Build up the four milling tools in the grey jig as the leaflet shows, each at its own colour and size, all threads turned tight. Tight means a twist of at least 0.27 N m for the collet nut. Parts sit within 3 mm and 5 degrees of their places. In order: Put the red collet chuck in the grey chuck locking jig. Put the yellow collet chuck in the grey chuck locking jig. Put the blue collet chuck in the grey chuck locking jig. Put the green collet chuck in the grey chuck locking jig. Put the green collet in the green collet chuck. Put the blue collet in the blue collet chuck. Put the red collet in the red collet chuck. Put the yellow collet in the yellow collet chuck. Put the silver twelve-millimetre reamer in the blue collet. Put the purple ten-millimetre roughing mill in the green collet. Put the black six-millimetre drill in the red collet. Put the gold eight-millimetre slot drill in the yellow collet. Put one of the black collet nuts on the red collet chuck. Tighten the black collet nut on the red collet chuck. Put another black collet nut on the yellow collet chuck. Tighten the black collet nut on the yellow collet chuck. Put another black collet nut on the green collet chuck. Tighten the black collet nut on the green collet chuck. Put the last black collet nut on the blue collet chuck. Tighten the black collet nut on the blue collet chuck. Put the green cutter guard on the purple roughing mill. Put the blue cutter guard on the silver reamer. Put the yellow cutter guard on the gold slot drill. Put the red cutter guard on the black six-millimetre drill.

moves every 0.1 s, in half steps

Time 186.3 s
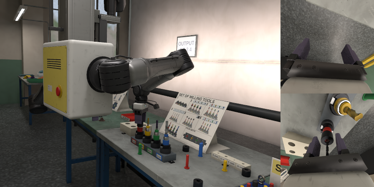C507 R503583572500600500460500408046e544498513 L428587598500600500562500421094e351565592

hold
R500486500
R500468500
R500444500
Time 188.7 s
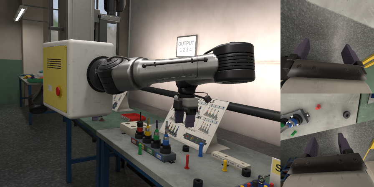C507 R547560477500600501548501412058e559498400 L428587598500600500562500421094e351565592

R537510421498476500500
R533520435498480500500
R531530443498482500500
R526546448498482500500
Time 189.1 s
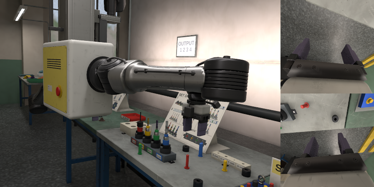C507 R554565464500600500561501420058e549507384 L429586598500600500562500421094e351565592

R521562453498482500500
R517576463500480498500
R516584470500480498500
R510590478500482500500
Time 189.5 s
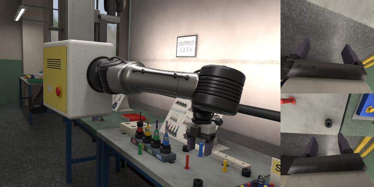C507 R557582456500600500572500430058e543513378 L428586598500600500562500421094e351565592

R507592485500484500500
R503582493500488500500e517510517
R503566496500490500500e517514517 Le502506500
R500548498e511510516
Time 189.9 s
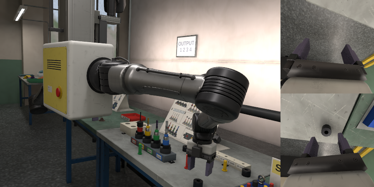C507 R558598454499600500578500437058e547515382 L428586599500600500562500421094e351566592

R500534500500498498500e510508514
R500520500
R500510500
R500502500500500500500
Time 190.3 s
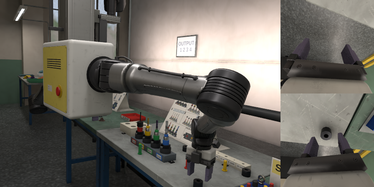C507 R558602454500600500578500437058e548516383 L428587598500600500562500421094e351565592

hold
hold
R500508502500488500500
R499516504500478500500
R499526504500480500500
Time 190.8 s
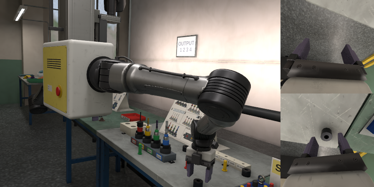C507 R558604455500600500583500444058e549517384 L428587598500600500562500421094e351565592

R499532504500486500500
R498528502500492500500
R500516500
R500508500
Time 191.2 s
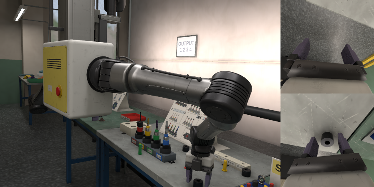C507 R558609455500600500586500450058e551518387 L428586599500600500562500421094e351565592

hold
R500500500
R500500500500500500465
hold
hold
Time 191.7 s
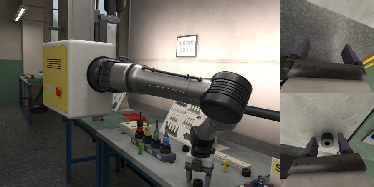C507 R558610455500600500586500450055e552518387 L428586598500600500562500421094e351565592

hold
hold
hold
hold
hold
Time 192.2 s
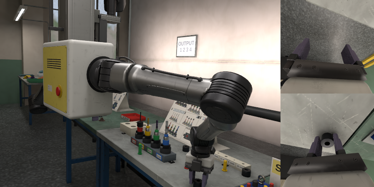C507 R558610455500600500586500450035e552518387 L428586598500600500562500421094e351565592

R500484500
R500466500500494500500
R500438500500478500500
R500412502500460500500
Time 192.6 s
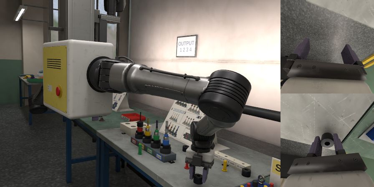C507 R558603455500600500590500456035e549517384 L428586599500600500562500421094e351565592

R497388507500442500500
R495378513500426500500
R492384519500420502500
R489396524498420502500
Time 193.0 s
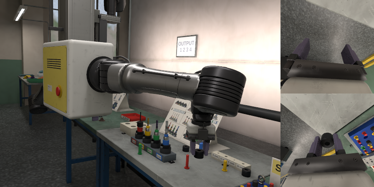C507 R557578458500600501600500504035e544513379 L428587598500600500562500421094e351565592

R486412530498426500500
R485426536500432500500
R482442541500436500500
R481454547500440500500e537474543 Le500500500
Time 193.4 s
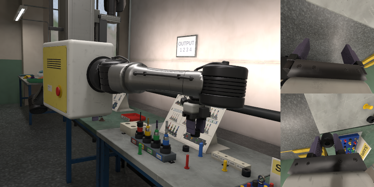C507 R553562465500600500584500554035e548510384 L428587598500600500562500421094e351565592

R478468555500440500500
R474478560500436500500
R466490571500426502500
R462496584502414502500
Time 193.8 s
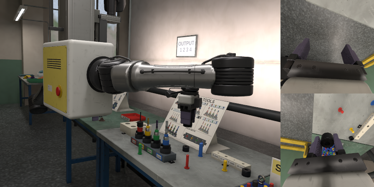C507 R548557478500600499549500587035e559505397 L428587598500600500562500421094e351565592

R460500594502406500500e554474612
R458500594502404500500e547476621
R456500594500404500500e538478625
R456500595500404500500
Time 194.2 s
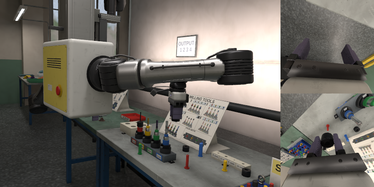C507 R539557498500600500480500598035e569500423 L429587598500600500562500421094e351565591

R457498598502404500500
R457498600502402500500
R454500603500402500500e502494631
R451500609502404500500e492494631
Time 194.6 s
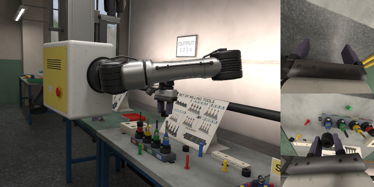C507 R529557519500600499420501560035e572498451 L429586598500600500562500421094e351566592

R448500612502408502500e482500631
R449502610500414500500e472504627
R455506601502426500500e470508608
R461514590502440500500
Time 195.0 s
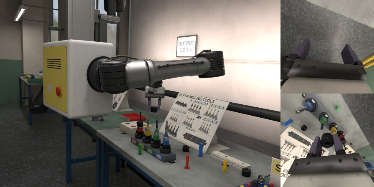C507 R518557543500600499400500500035e566499478 L428587599500600500562500421094e351565592

R471524570502456500500
R480532551502470500500
R491534529500482500500
R498528510500492500500
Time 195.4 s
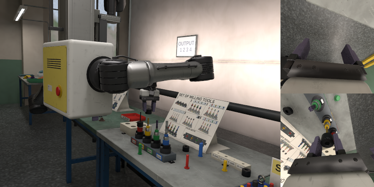C507 R513563554499600499403499475035e561504490 L428586599500600500562500421094e351565592

R502520502
R502510500
R500504500
hold
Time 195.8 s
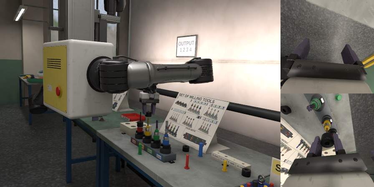C507 R513566555499600500403499474035e561506490 L428586598500600500562500421094e351565591

hold
hold
R500508500500498498500
R500518500
R500528500
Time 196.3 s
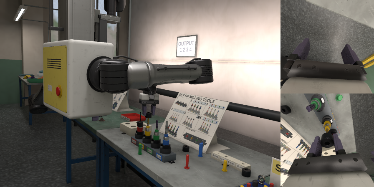C507 R513568555500600500404500473035e561507491 L429587598500600500562500421094e351565591

R500534500
R500534500
R500534500
R500536500e497512506
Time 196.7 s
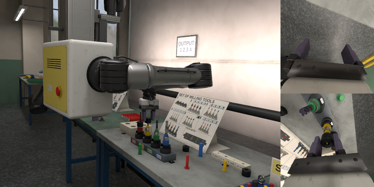C507 R513576555500600500404500473035e561511491 L428586598500600500562500421094e351565591

R500534500e497516504
R500528500e500516500
R500526500
R502518500
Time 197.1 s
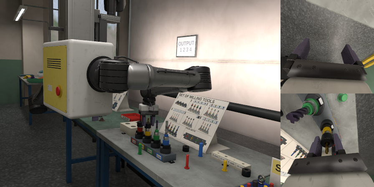C507 R513583555500600500404500473035e561515492 L428587598500600500562500421094e351565591

R502508500
R500504500
hold
hold
R500502500502550500500
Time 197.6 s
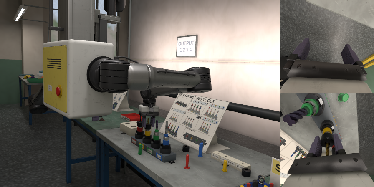C507 R513583555500600500404500473035e561515492 L429587598500600500562500421094e351565591

R500502500502598500500
R498502500500616500500e500510498
R498502500500618500500
R500502500500618500500
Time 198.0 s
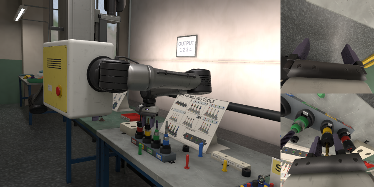C507 R513583555500600500413500549035e561518491 L429586598500600500562500421094e351565591

R500502500500618500500
R500502500500618500500e500510498
R500502502500620500500
R500502502500618500500
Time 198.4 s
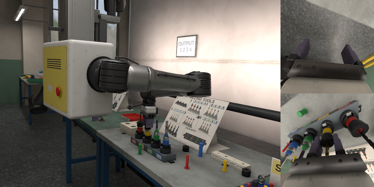C507 R513584555500600500482500598035e561520491 L429587598500600500562500421094e351565592

R500502500502618500500
R500502500502618500500
R500502502500618500500e498518498
R500502502500618500500
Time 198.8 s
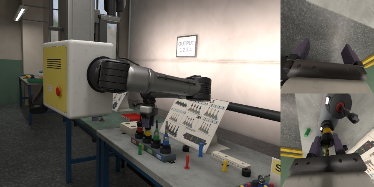C507 R513584555500600500563500577035e561524490 L429586598500600500562500421094e351565592

R498502500502618500500
R500502500502618500500e499516496
R500502500500618500500
R500500500500618500500
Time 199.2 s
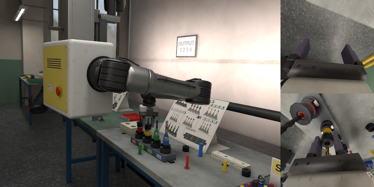C507 R513584555500600500600500501035e560528489 L429586598500600500562500421094e351565591

R500500500502618500500
R500500500502618500500e496520497
R500500502500616500500
R500500502500616500500
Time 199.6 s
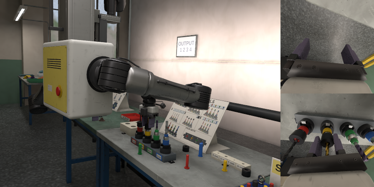C507 R513584555500600500565500424035e560533488 L429587598500600500562500421094e351565591

R498500500502618500500e497522493
R498500500502618500500
R500500502500610500511
R500500502500568500500
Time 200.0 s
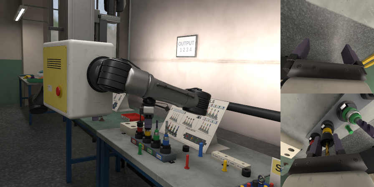C507 R513584555500600500486500401035e559538487 L429587598500600500562500421094e351565592

R500500502502526500500
R500502500
hold
hold
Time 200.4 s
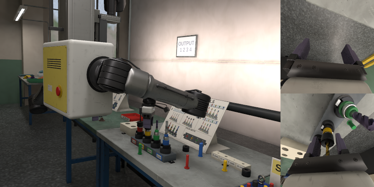C507 R513584555500600500474500403046e559539487 L429586598500600500562500421094e351565592

hold
R500498500500450500500
R500498502500402500500e507472505
R500500502500382500500
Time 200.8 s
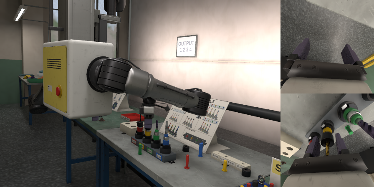C507 R513584555500600501509500400046e559537487 L428587598500600500562500421094e351565592

R500500500498382500500
R500498500498382500500
R500498502500382500500e503474507
R500500502500382500500
